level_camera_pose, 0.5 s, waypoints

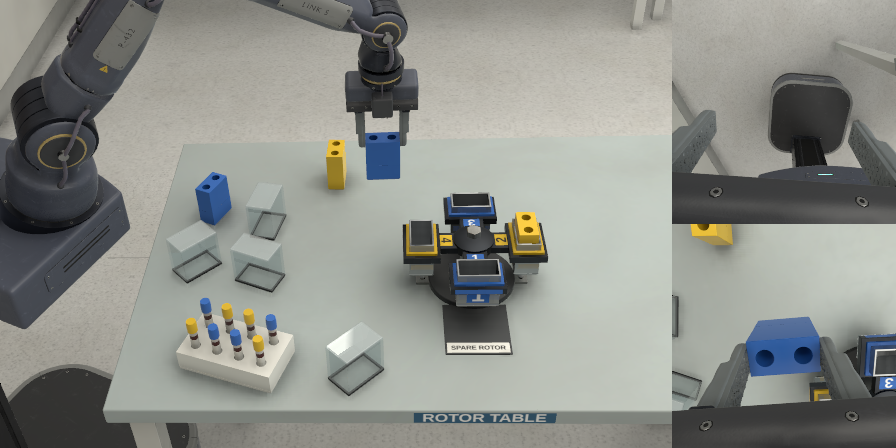R 33 823 1214, 0 99 12, 100 0 -1, 55. L -625 653 1615, 0 100 0, 89 0 -46, 110. Base. Camera 1015, -3 64 77, 100 5 0
R508706553500599512600500499055 L344663654500600500589500454110 B500500500

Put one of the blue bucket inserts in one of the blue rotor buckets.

R543706539500599512600500496044
